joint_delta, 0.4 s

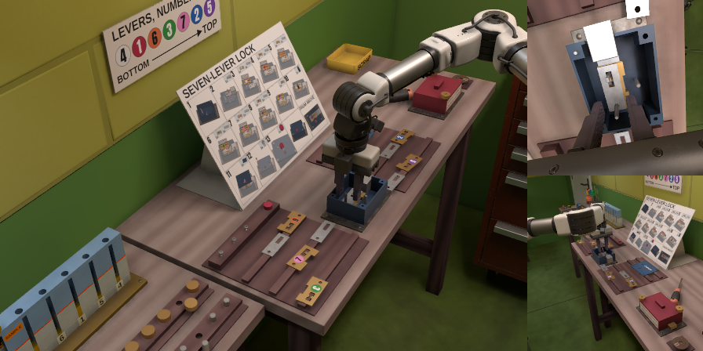R joints 40 98 -96 115 -86 82 -22, 670 129 40, 1 0 -100, -99 -11 -1, 30. Torso joints 660. Base. Camera 107 1068 882, 52 -61 -59, -78 -63 -4

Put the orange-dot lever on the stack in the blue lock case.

R418518527405542531488500
